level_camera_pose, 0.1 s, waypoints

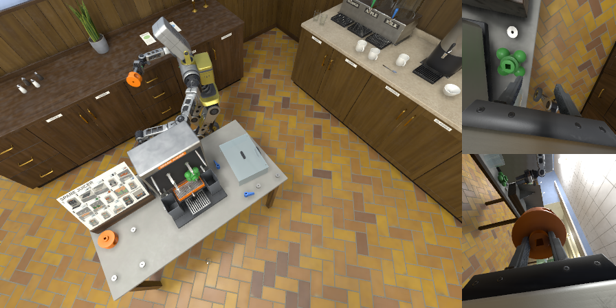R -854 1275 1475, -7 0 -100, 0 -100 0, 37. L -666 1404 826, -5 100 3, -51 -5 86, 64. Base. Camera 1574, -5 87 49, 100 6 0
R287819619493500400500400500037 L334851457495600503449495586064 B500500500

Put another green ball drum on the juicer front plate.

R286818619493500400499400500000 L344856442498600501445498583064 B501500500
